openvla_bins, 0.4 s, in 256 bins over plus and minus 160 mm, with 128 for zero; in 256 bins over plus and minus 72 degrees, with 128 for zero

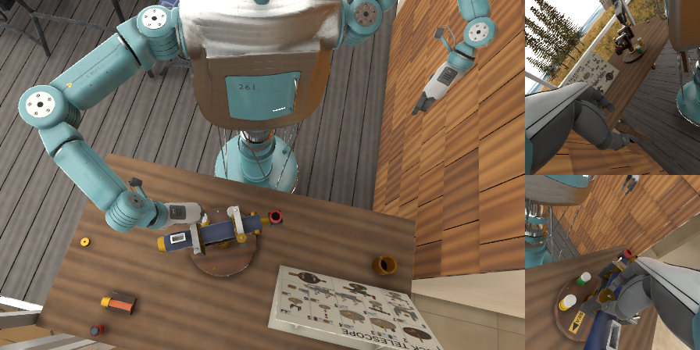R -195 121 899, -3 35 94, 99 -10 7, 10, tips 11 29 124, 16 62 125, 6 45 63. L 462 -209 958, -2 34 94, 56 -77 30, 33, tips 15 -14 124, 15 -80 125, 6 -44 74. Base. Camera 1122, 2 -34 -94

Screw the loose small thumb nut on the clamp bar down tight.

129 128 128 128 128 129 0 128 128 128 128 128 128 128 128 128 128 128 128 128 128 128 89 128 128 128 128 128 128 128 128 128 128 128 128
